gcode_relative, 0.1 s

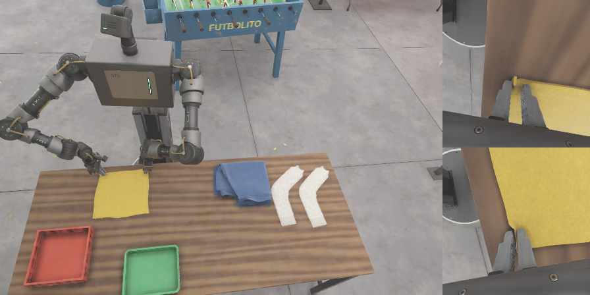R 309 -222 817, 6 25 -97, 99 11 9, 6. L 287 8 817, 7 -23 -97, 99 11 5, 16. Base. Camera 1107 312 2239, -57 8 -82, 2 100 8

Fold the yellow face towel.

T1 G91 G1 X0.0 Y0.0 Z0.0 A0.0 B0.0 C0.0 S7.6
T2 G91 G1 X1.0 Y0.0 Z0.0 A0.0 B0.0 C0.0 S12.3
